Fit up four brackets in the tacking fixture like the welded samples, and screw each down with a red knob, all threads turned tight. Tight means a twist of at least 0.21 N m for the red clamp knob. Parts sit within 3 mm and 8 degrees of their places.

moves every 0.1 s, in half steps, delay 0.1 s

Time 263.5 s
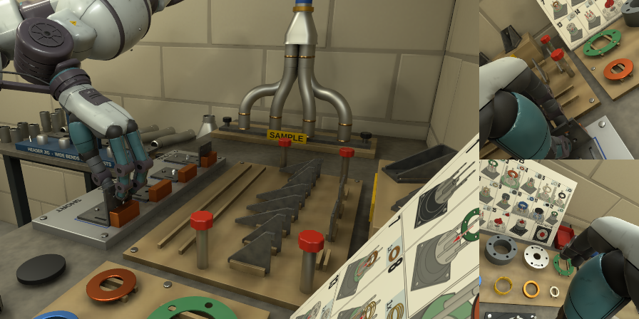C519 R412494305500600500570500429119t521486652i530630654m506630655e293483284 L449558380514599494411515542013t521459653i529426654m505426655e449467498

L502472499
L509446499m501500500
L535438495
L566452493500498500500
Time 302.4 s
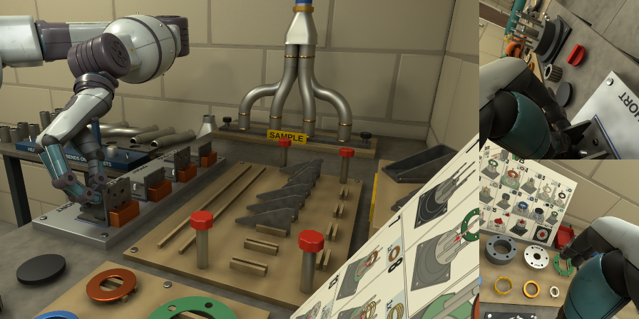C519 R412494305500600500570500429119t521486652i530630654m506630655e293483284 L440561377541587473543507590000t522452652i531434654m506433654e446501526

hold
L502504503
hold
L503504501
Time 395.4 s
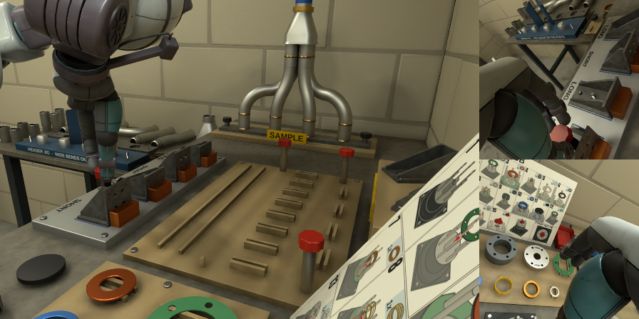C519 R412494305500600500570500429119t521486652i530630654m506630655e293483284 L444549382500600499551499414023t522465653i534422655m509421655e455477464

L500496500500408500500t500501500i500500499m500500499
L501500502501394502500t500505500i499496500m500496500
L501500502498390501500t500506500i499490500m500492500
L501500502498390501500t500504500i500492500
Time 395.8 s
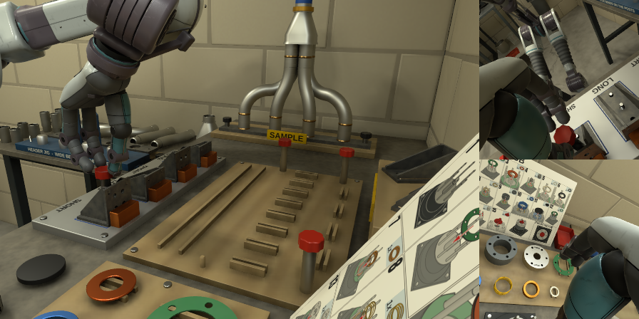C519 R412494305500600500570500429119t521486652i530630654m506630655e293483284 L444548381501600500592499461028t522468653i534419654m509419654e455477472

L501500502498390501500i500496500m500496500
L501500502498392501500t500500501m500498501
L499498503497392502500
L498498501496392500500e477510612
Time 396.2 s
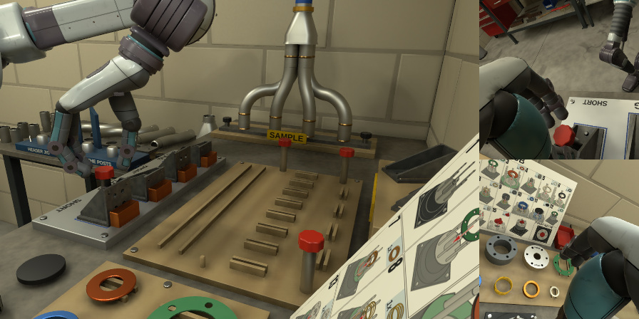C519 R412494305500600500570500429119t521486652i530630654m506630655e293483284 L444548382502600501593498535037t521471653i533413654m509413654e454478492

L501500502496396500500
L498500501497406499500
L498500501497416499500
L497498499497422499500
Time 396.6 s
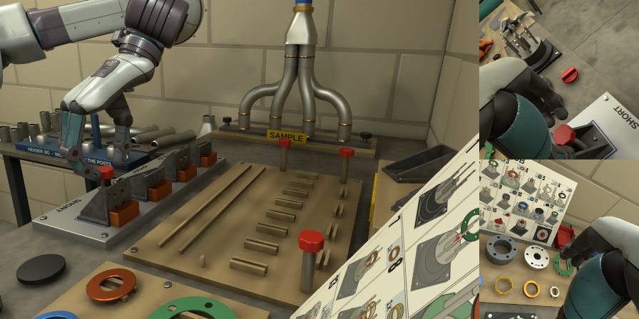C519 R412494305500600500570500429119t521486652i530630654m506630655e293483284 L445548382501600501543499590037t521470653i533413654m509413655e447477514

L500500500497428499500
L498500501497432499500e481476526
L498500501497436499500
L500500500499436498500
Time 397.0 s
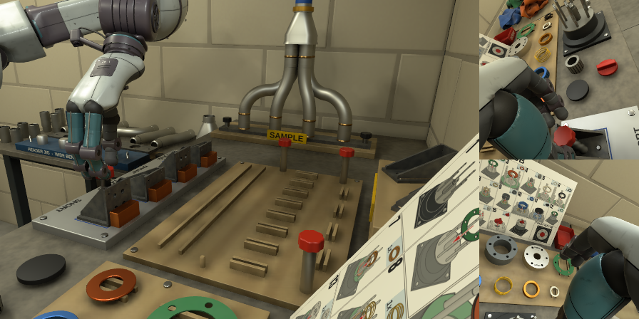C519 R412494305500600500570500429119t521486652i530630654m506630655e293483284 L444548382500600500501500600037t521470653i533413654m509413655e444473519

L500500500499436498500e491470494
L499500498501436497500e504496491
L500500500501434497500e516524483
L500502500502424499500e526536470
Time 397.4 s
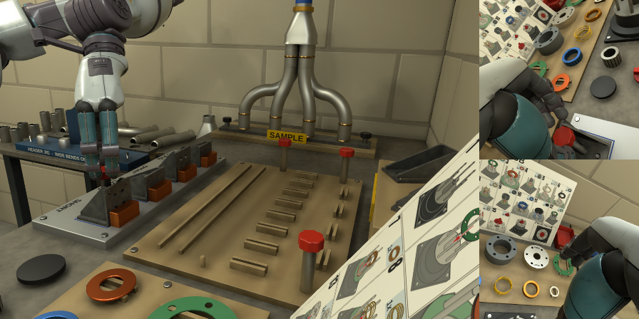C519 R412494305500600500570500429119t521486652i530630654m506630655e293483284 L444548382500600500458500591037t521470653i533413654m509413655e443468519

L500502500499416498500e525516445
L500502500501408497500
L499498498501402497500e513444394
L499498498503396498500
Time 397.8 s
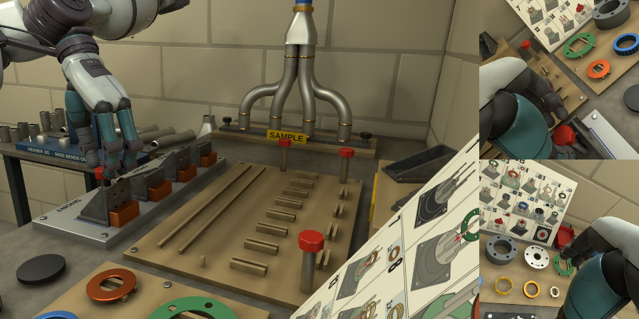C519 R413494305500600500570500429119t521486652i530630654m506630655e293483284 L444548382499600499414500551037t521470653i533413654m509413655e447471509

L499500498503392498500e506444363
L501500497503392498500
L500502500503392498500
L500500500503422498500
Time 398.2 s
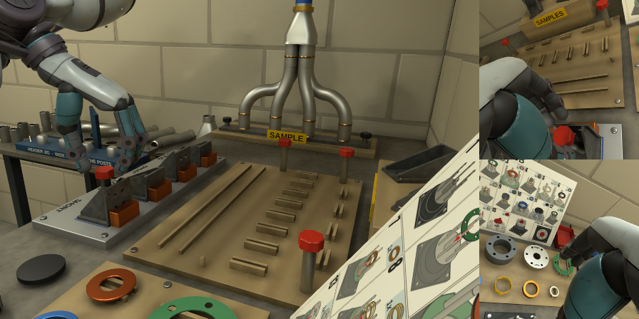C519 R412494305500600500570500429119t521486652i530630654m506630655e293483284 L444548382499600498405499469037t521470653i533413654m509413655e448458479

L497500499503462498500
hold
hold
L501500502
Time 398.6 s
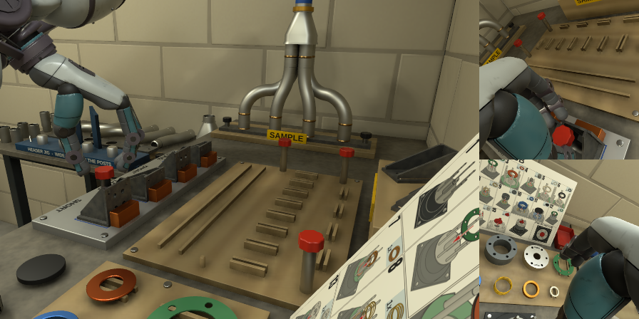C519 R412494305500600500570500429119t521486652i530630654m506630655e293483284 L444548382500600499411500454037t521470653i533413654m509413655e448457474

hold
L502504499t500497500i500502500m500503500
L500510500503500501500t500494500i500504500m500505500
L500516500i500504500m500506500
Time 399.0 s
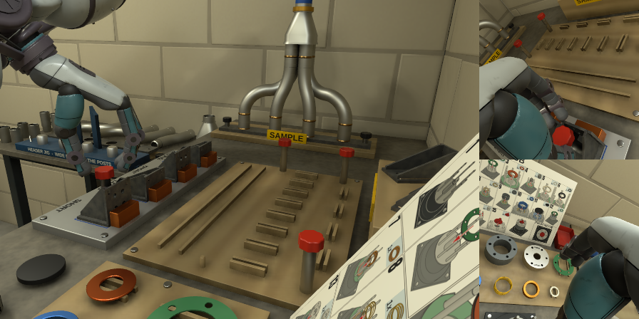C519 R412494305500600500570500429119t521486652i530630654m506630655e293483284 L444549382500600499411500454034t522469653i533414654m509415655e448457473

L500512500t500495500i500504500m500506500
Lt500499500i500504500m500506500
Lt500501500i500504501m500506500
Li500504500m500501499
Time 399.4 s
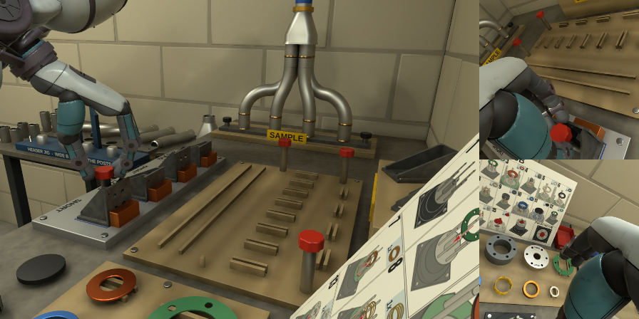C519 R412494305500600500570500429119t521486652i530630654m506630655e293483284 L444550382500600500411500454024t522465654i533420654m509421655e448457472

Li500505500m500500499
Li500506499
Lt500496499i500501499m500502499
L500500500500514500500t501486497i499505498m500506498e505508516
L500500500498552501500t502478494i498509497m500510497
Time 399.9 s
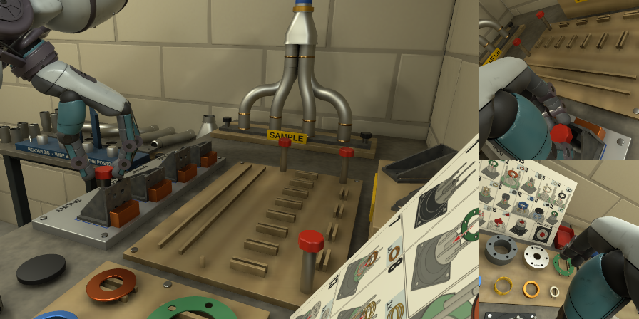C519 R412494305500600500570500429119t521486652i530630654m506630655e293483284 L444551382500600500411500454023t522466653i534423655m509422654e448458472

L500500500498590501500i498510497m500510496
L501500502498608501500t502483495i499509498m500508497e504540626
L501500502498610501500t502480494i499509497m499509496
L501500502498608501500t502478493i499511497m499510496
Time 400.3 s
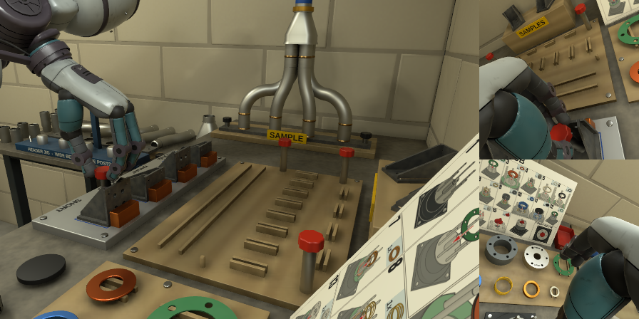C519 R412494305500600500570500429119t521486652i530630654m506630655e293483284 L444551382500600501401500514020t522464653i534424655m509423654e449462488

L500500500498604501500t502476492i498511496m499511495
L500500500497594502500
L501500502497584502500i498511496m500511496
L503498501497578502500
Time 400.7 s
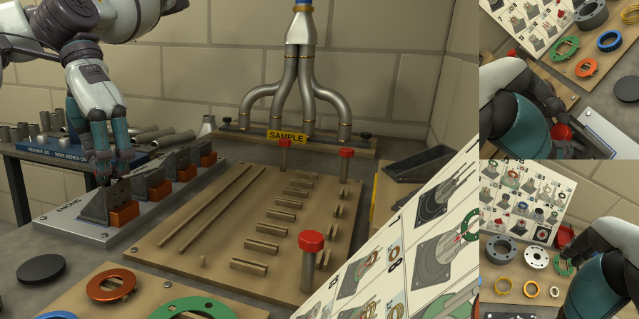C519 R412494305500600500570500429119t521486652i530630654m506630655e293483284 L444551382501600501433500574019t522463653i534424654m509424654e447472511

L502498499498574504500
L502500499499568503500
L502500499499566503500
L502498499499566503500
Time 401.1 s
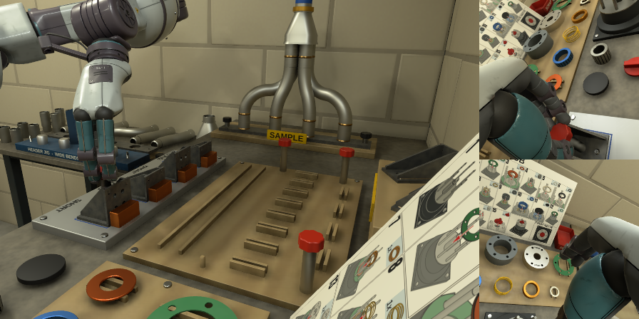C519 R412494305500600500570500429119t521486652i530630654m506630655e293483284 L444551382502600501478500598019t523463653i534424654m509423654e445478520

L502498499499566503500
L502500499499564503500
L502500499501566502500e517522471
L502500499502572503500
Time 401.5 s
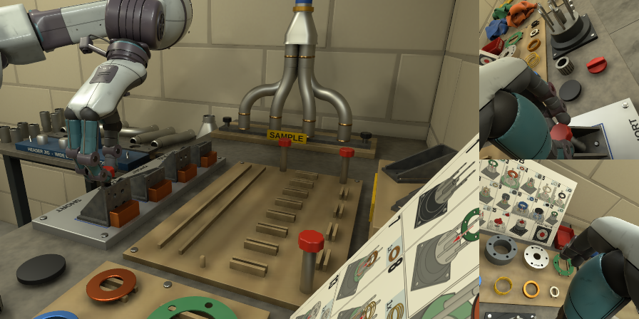C519 R412494305500600500570500429119t521486652i530630654m506630655e293483284 L444551382502600499524500597019t523463653i534424654m509424654e446481519

L502500499502578503500t500477492
L501500497502586503500
L501500497501596502500
L501500497503606501500
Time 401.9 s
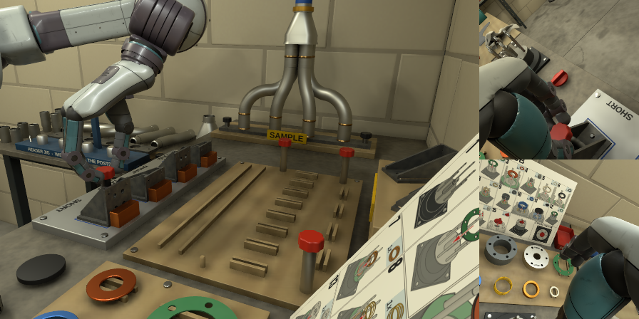C519 R412494305500600500570500429119t521486652i530630654m506630655e293483284 L444551382501600499572500569019t523463653i534423654m509423654e451483510

L501500497503610501500
L501500497504612502500
L499498498505612501500e513494382
L499500498504612500500e504482387
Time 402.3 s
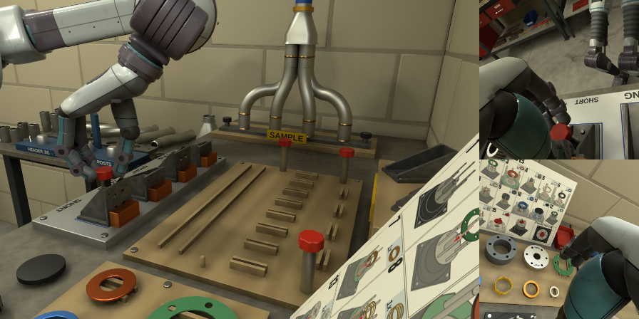C519 R412494305500600500570500429119t521486652i530630654m506630655e293483284 L444551382500600498600500499019t523463653i534423654m509423654e455483489

L499500498503612498500
L499498498503614498500
L499498498503614498500
L499498498503588498500
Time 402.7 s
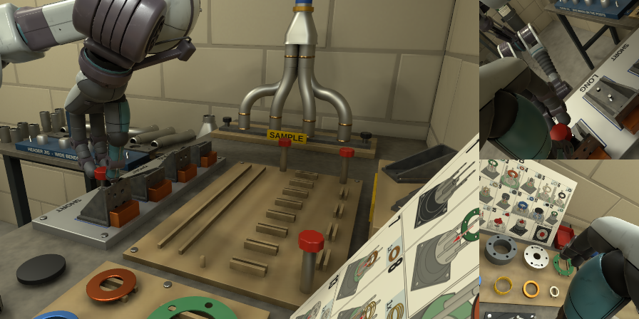C519 R412494305500600500570500429119t521486652i530630654m506630655e293483284 L444551382500600498570499428019t522463653i534423654m509423654e456480470

L499498498503546498500
hold
hold
Lt500480494i498510497m499510496
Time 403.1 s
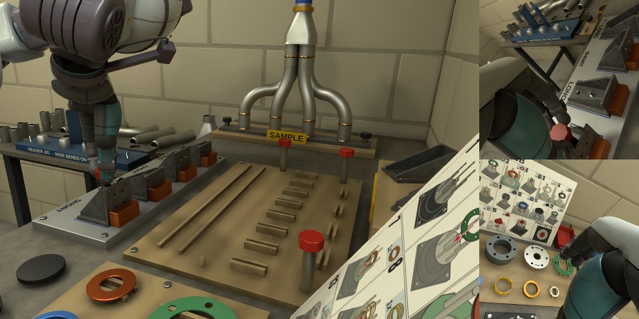C519 R412494305500600500570500429119t521486652i530630654m506630655e293483284 L444551382500600499545500411019t522463653i534423654m509423654e455478463

Lt499485496i498508498m499508497
Lt499488497i499506498m499506497
L500496500t500496499i500502499m500502499
L500494500500498500500t501500500i501500500m501500500
L499488498500486500500m501500500
L500484500500466500500t500500499i500499500m500499500
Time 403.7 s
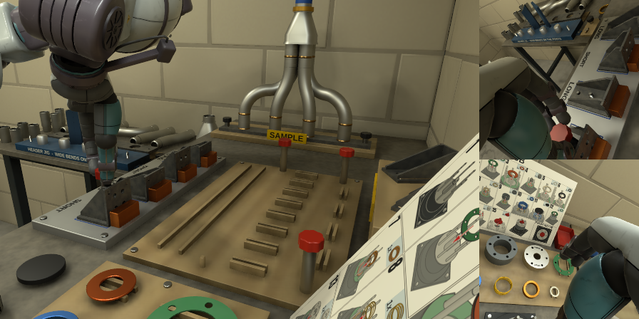C519 R412494305500600500570500429119t521486652i530630654m506630655e293483284 L444550382500600500546500411023t522465653i535422655m509422655e455478463

L500488500499434498500t500501500e504506533
L501496502499408498500t500503500i499497500m500497500
L501502502500394500500t499507500i499493500m500492500
L503502501498392501500t499505500i499493500
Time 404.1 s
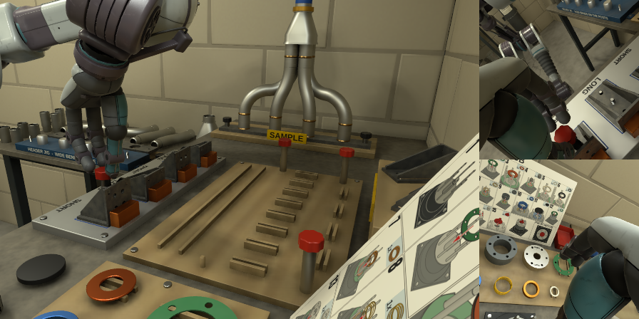C519 R412494305500600500570500429119t521486652i530630654m506630655e293483284 L444548382502600500583499444027t522467653i534420655m509420655e455478469

L501500502498392501500
L501498502498392501500
L498500501498390501500
L500500500496390500500
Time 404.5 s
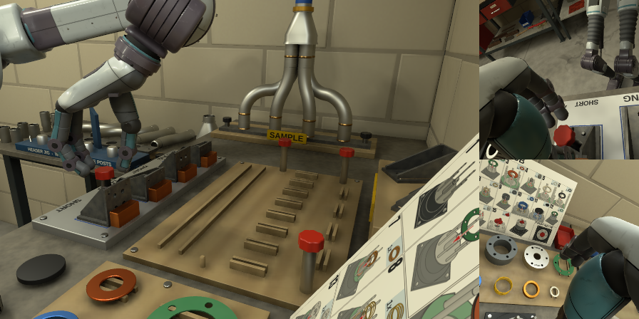C519 R412494305500600500570500429119t521486652i530630654m506630655e293483284 L445548382502600501599498517037t522471653i533414655m509413655e455479486

L499500503496394500500e478514614
L499500503496396500500
L498500501497406499500
L499500498497416499500
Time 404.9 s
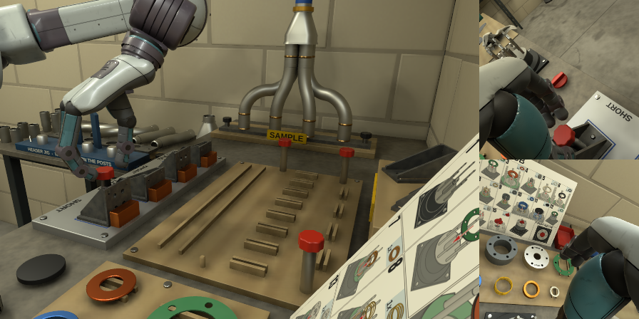C519 R412494305500600500570500429119t521486652i530630654m506630655e293483284 L445548382501600501561499579037t522471653i533414655m509413655e451480508

L499500498497422499500
L498500501497428499500
L498500501496432498500e481480530
L498500501498434497500
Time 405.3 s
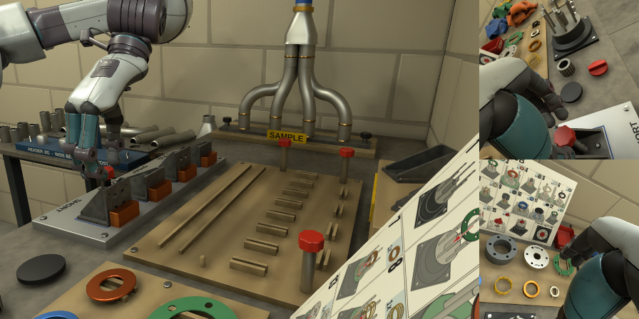C519 R412494305500600500570500429119t521486652i530630654m506630655e293483284 L445548382500600501512499599037t522471653i533414655m509413655e446476518

L498500501499434498500
L499500498499436498500e495478499
L499502498501436497500e506502491
L500502500501430497500e518528480
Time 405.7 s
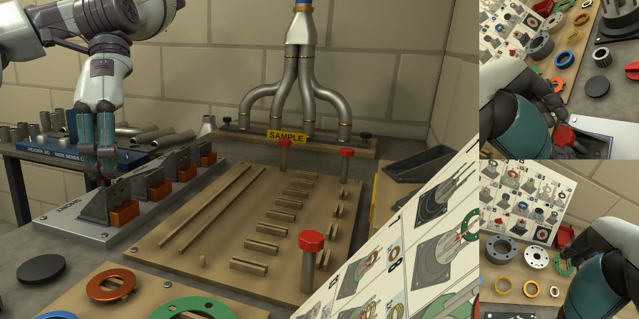C519 R412494305500600500570500429119t521486652i530630654m506630655e293483284 L444548382500600500467500594037t522471653i533414655m509413655e443471520

L501502502501422497500e519512463
L500500500501414497500
L499498498501406497500e515452409
L498498497501400497500
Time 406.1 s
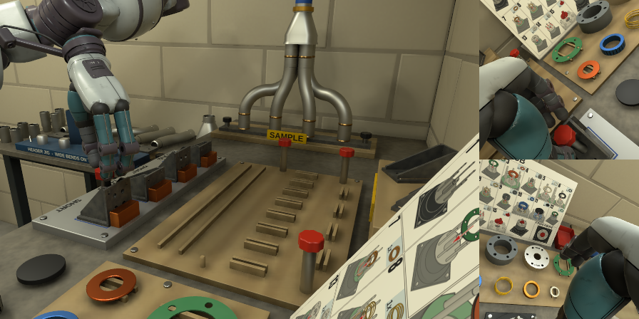C519 R413494305500600500570500429119t521486652i530630654m506630655e293483284 L445548382499600500421500562037t522471653i533414655m509413655e446472513

L499502498503396498500
L501500497503394498500
L499500498503392498500e499454363
L497500499505396497500
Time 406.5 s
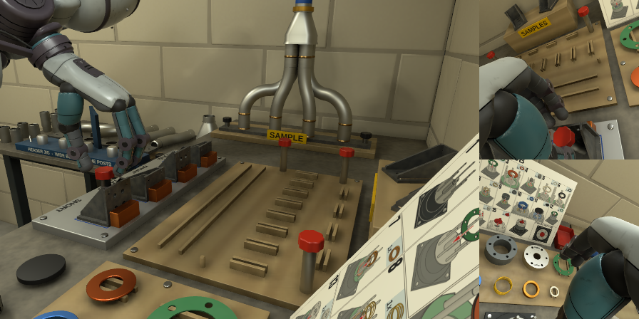C519 R412494305500600500570500429119t521486652i530630654m506630655e293483284 L444548382499600498400499493037t522471653i533414655m509413655e448461490

L497502499506430499500
L499500498504470500500
L501500502
L500500504502500499500
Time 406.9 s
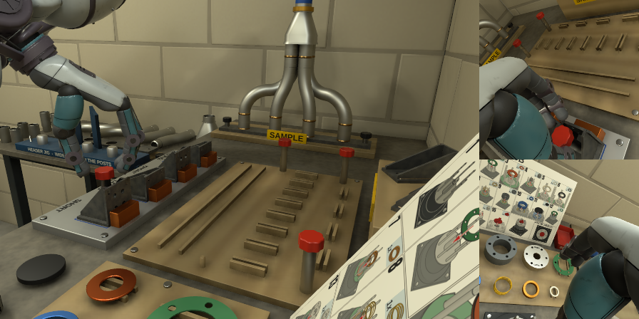C519 R412494304500600500570500429119t521486652i530630654m506630655e293483284 L444549381500600499411499454037t522471653i533414655m509413655e448457473

L501500502
L499500498t500499500i500501500m500502500
L499508498t500496500i500505500m500505500
L500516500t500496500m500505500
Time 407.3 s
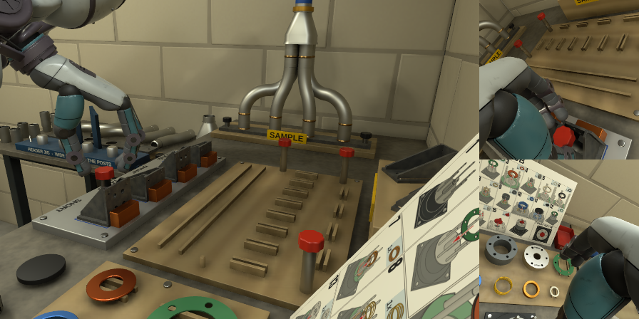C519 R412494305500600500570500429119t521486652i530630654m506630655e293483284 L444549382500600500411500454036t522470653i533414655m509414655e448457473

L500514500t500496500i500505500m500506500
L500506500t500497500i500505500m500506500
Lt500497500i500505500m500506500
Lt500497501i500505500m500501500
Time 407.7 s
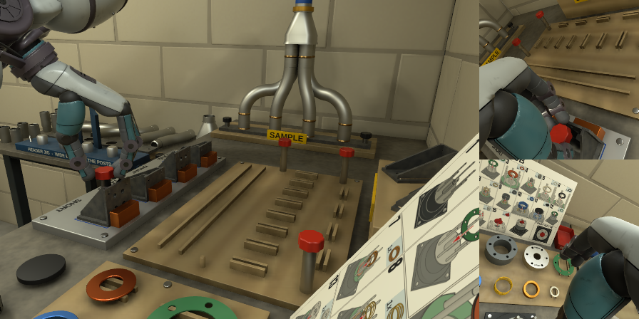C519 R412494305500600500570500429119t521486652i530630654m506630655e293483284 L444551382500600500411500454024t522466653i533421655m509421655e448457472

Lt500502500i500503500
Lt500493498i500504499m500505498
Lt501485495i499507497m499510496
L500500500500504500500t501483495i499508497m499510496
L500500500500540500500t501483496e503510540
L500500500500582500500i499508498m500509497
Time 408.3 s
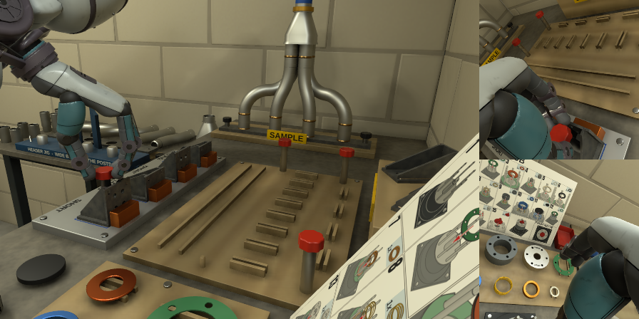C519 R412494305500600500570500429119t521486652i530630654m506630655e293483284 L444551382500600500411500455020t522464653i534424654m509423654e448457472

L499500503498606501500t502483496i498509498m500510497
L499500503498610501500t502480494i498510497m500511496e503548636
L500500500498608501500t502478493i498511496m499512495
L500500500498606501500t501477493i498512496m499513495
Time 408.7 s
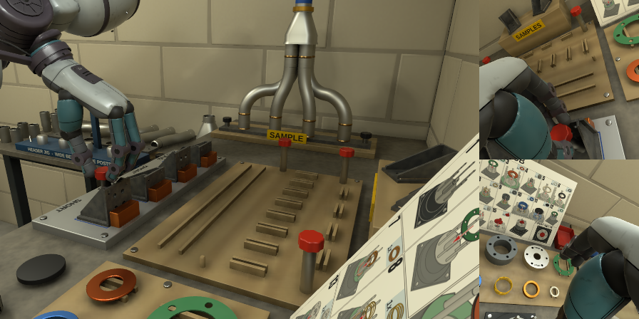C519 R412494305500600500570500429119t521486652i530630654m506630655e293483284 L444551382500600501402500518020t523464653i534424655m509423655e448463492

L500500500498598501500m499512495
L501500502497588502500
L501500502498580504500
L501500502498574504500
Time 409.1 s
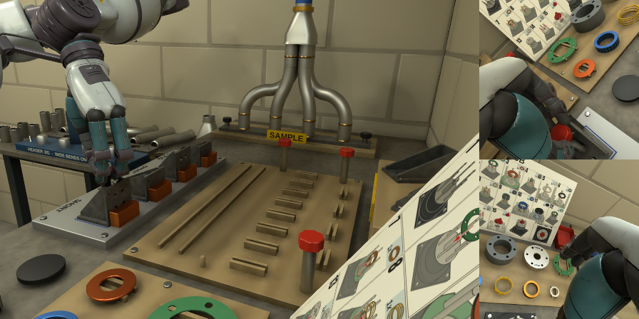C519 R412494305500600500570500429119t521486652i530630654m506630655e293483284 L444551382502600501435500576019t522464653i534424654m509424655e447473513

L502500499499570503500
L502500499499566503500
L502500499499566503500
L503500501499566503500
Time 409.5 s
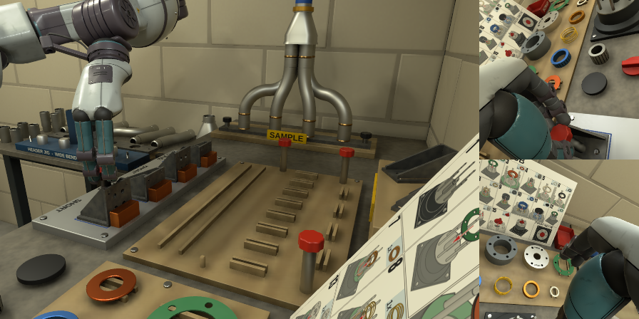C519 R412494305500600500570500429119t521486652i530630654m506630655e293483284 L444551382501600501480499598019t523464653i534424655m509424655e445477520

L503500501499566503500
L502500499499566503500e516524476
L502500499501572502500
L502500499501576502500
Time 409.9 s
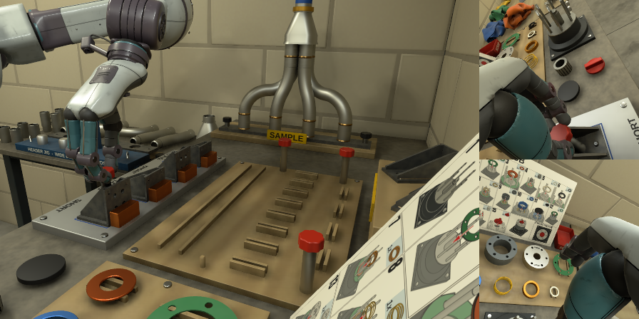C519 R412494305500600500570500429119t521486652i530630654m506630655e293483284 L444551382502600500526500597019t523464653i534424655m509424655e447481518

L502500499501584502500
L502500499501594502500
L502500499504604502500
L501500497504608502500t500477493
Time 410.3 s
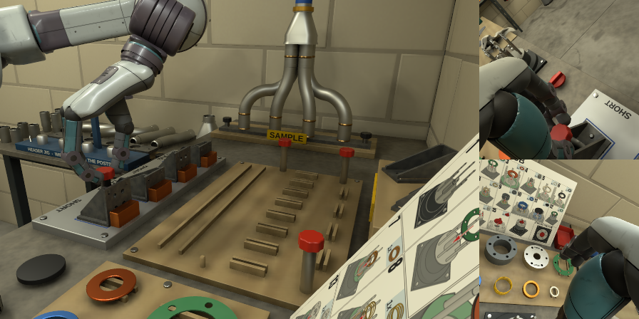C519 R412494305500600500570500429119t521486652i530630654m506630655e293483284 L444551382502600499575499566019t523464653i534424655m509424655e452483506

L501500497503610501500e520496383
L501498497503612501500
L501500497503614501500
L501500497504614500500
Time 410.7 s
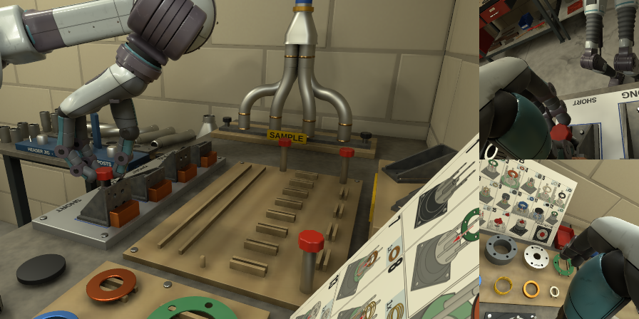C519 R412494305500600500570500429119t521486652i530630654m506630655e293483284 L444551382501600498600499496019t523463653i534424655m509424655e456482485

L501498497503612498500
L501498497503612498500
L499498498503600498500
L499498498503560498500
